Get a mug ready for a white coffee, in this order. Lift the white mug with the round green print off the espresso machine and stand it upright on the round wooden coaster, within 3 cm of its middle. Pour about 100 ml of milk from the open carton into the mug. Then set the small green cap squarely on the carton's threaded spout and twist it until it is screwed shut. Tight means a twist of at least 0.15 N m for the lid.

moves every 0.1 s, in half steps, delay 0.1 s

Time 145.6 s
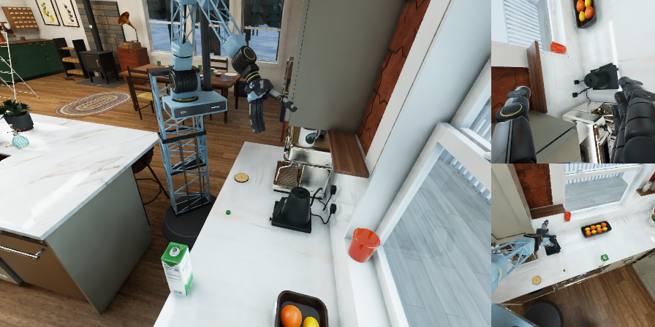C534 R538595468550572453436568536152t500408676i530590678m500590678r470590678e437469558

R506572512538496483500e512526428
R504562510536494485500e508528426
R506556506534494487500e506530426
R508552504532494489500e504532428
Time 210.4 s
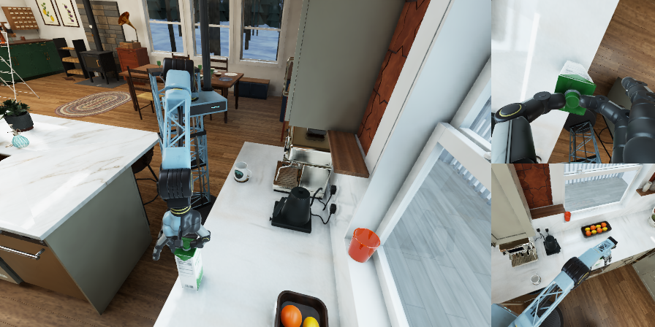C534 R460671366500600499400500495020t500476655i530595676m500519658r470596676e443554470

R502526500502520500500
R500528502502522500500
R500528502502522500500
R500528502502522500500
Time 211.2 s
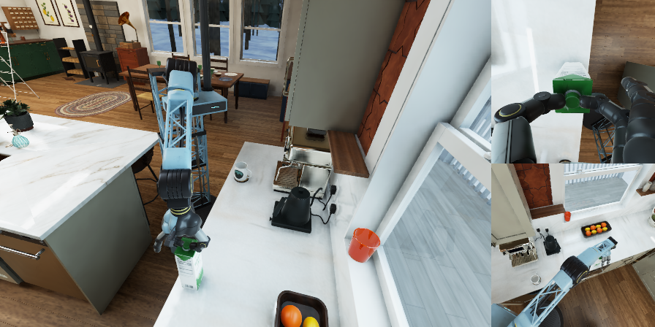C534 R460671366500600499404501527020t500476655i530595676m500519657r470596676e445554471

R498530502502518500500
R498528502502512502500
R498528502502508502500
R500530502502508500500
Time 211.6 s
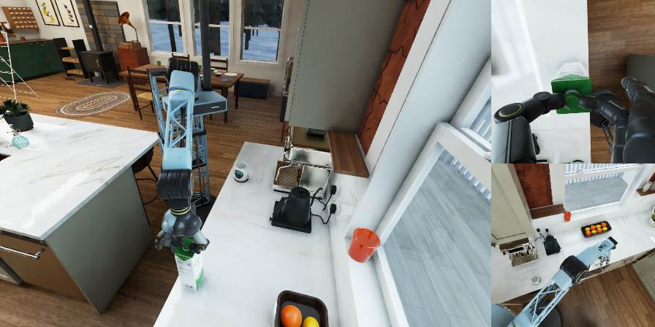C534 R460671366500600499407500537020t500476655i530595676m500519657r470596676e446554471

R500530502502508500500
R498528502502508500500
R500530502504510500500
R498530502504510500500
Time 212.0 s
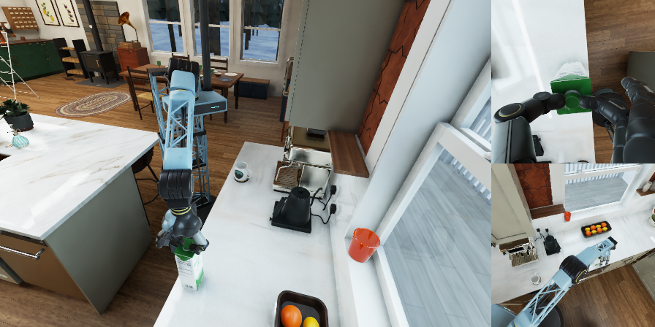C534 R460671366500600499409501542020t500476655i530595676m500519657r470596676e446555471

R498530502502508500500
R498530502502508500500
R498530502502508500500
R498530502502510502500
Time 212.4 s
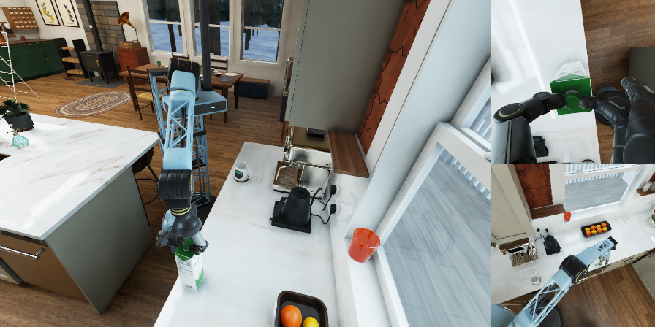C534 R460671366500600499412501547020t500476655i530595676m500519656r470596676e447555471

R498530504502514502500
R498530504502518500500
R498530502502518500500
R498530502502514500500
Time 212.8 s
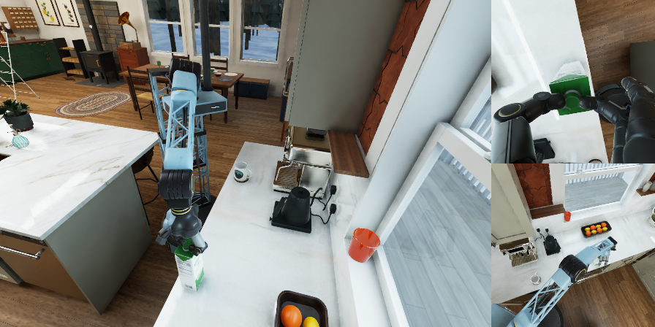C534 R460671366500600499416501554020t500476655i530595676m500519656r470596676e447555471

R500530504502510500500
R498530504502508500500
R498530504504508500500
R500530504504510500500
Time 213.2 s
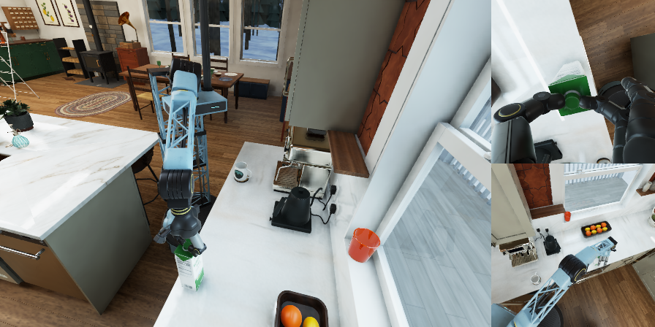C534 R460671366500600499420501559020t500476655i530595676m500519656r470596676e448555471

hold
hold
R500502498500500500500
hold
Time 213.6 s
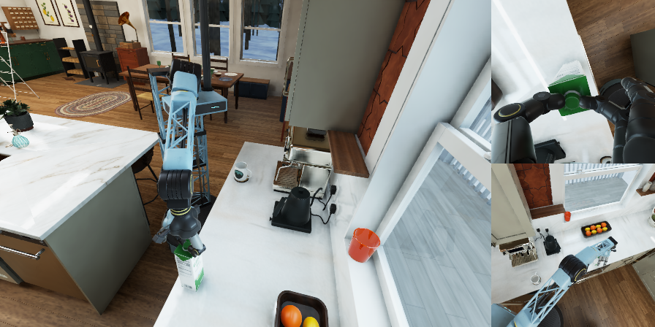C534 R460671366500600499421500562020t500476655i530595676m500519656r470596676e448555471

hold
hold
R500510500
Rt500510496m500485494r500499500
